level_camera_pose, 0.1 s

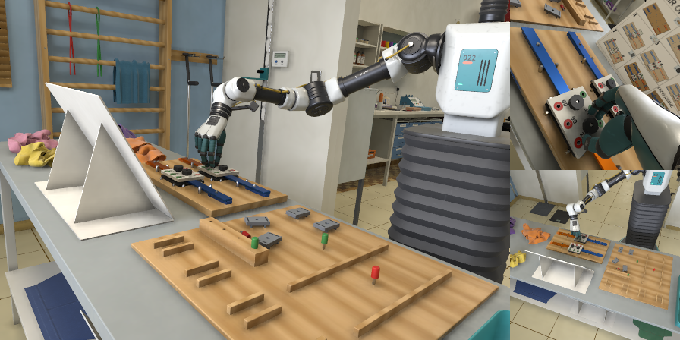R -108 255 1102, 0 100 0, -36 0 -93, 34, tips 15 23 124, 24 71 125, 6 71 125, -10 40 66, -22 39 59. Base. Camera 315, 2 24 97, 100 -7 0
R473564525500600500464500407034t500500500i500500500m500500500r500500500l500500500 B500500500

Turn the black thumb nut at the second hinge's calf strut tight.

R473564524500600500469500405033t500499500l501500501
